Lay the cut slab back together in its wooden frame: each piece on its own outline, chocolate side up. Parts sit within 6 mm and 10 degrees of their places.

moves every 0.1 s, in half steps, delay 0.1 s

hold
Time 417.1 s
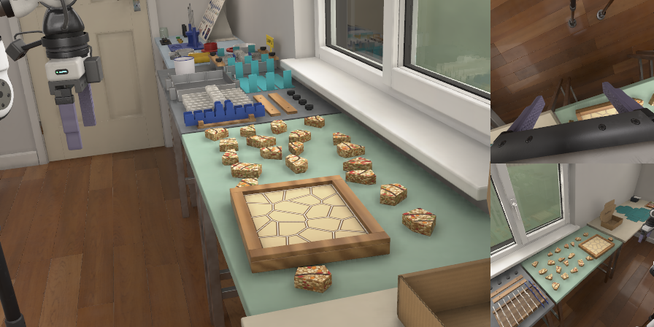C521 R429566468500600500494500600110e343524445

Re504512494
Re510526488
hold
Re504514494
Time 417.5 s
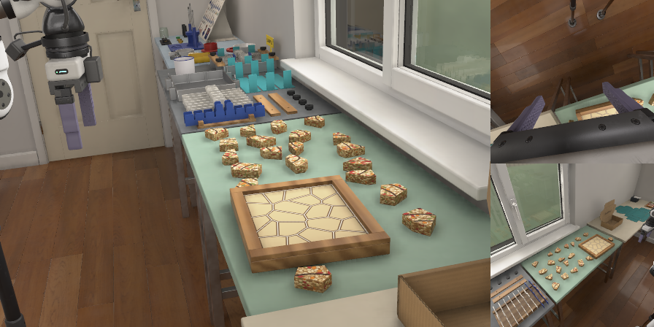C521 R429566468500600500494500600110e344527444

hold
hold
hold
B505501502
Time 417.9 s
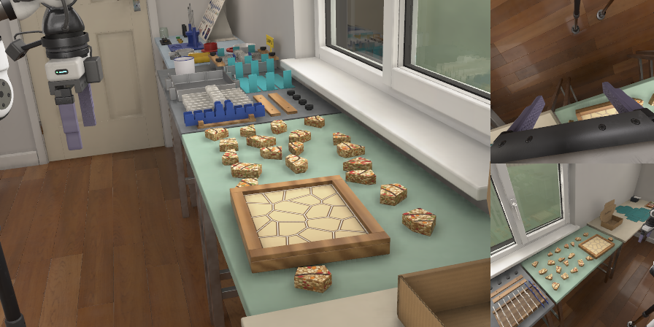C521 R429566468500600500494500600110e344529443

B516503506
B530506510
B542509514
B551511517
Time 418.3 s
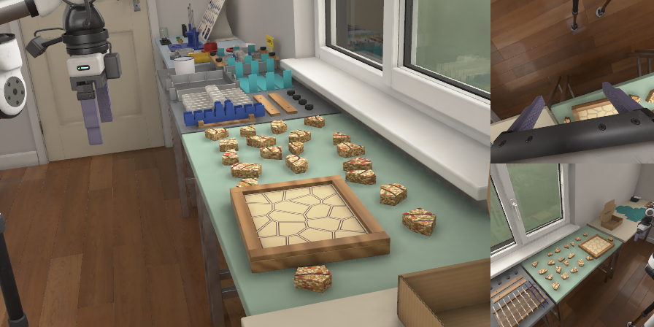C521 R441566474500600500491500600110e358529448

B557512520
B560512521
B560512521
B556512519
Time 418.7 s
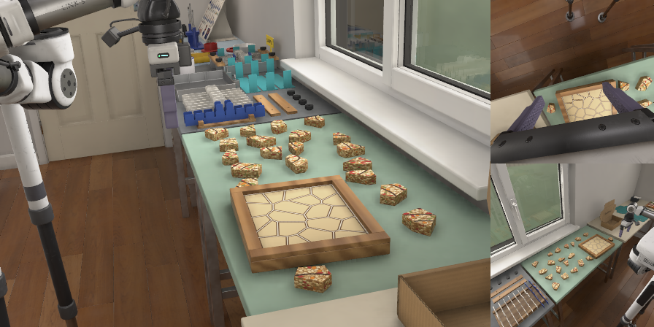C521 R470566491500600500485500599110e388528459

B549511517
B540509514
B528506510
B514503505
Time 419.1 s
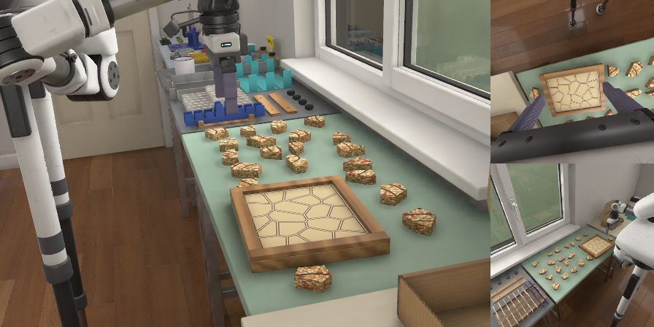C521 R488566503499600500481500598110e405528467

hold
hold
hold
hold
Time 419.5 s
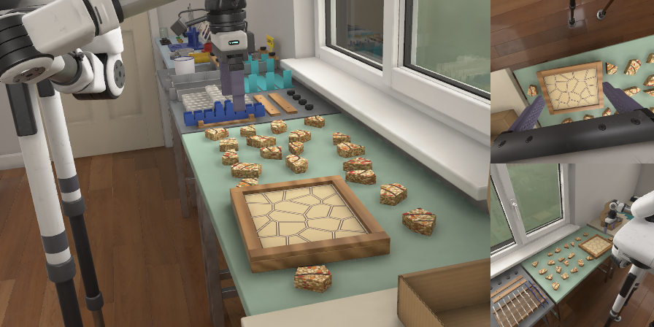C521 R489566504500600500480500598110e409528468

hold
hold
R500522518500500500460
R503546538500500500460
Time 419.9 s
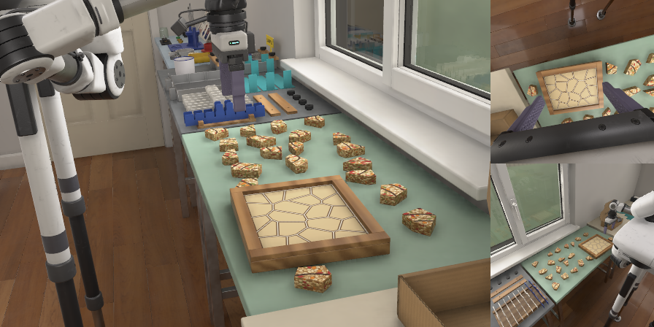C521 R489566504500600500480500598110e409528468

R507572558500502500460
R507590576e540514495
R508600586e554514497
R508602590500502500460e570518499
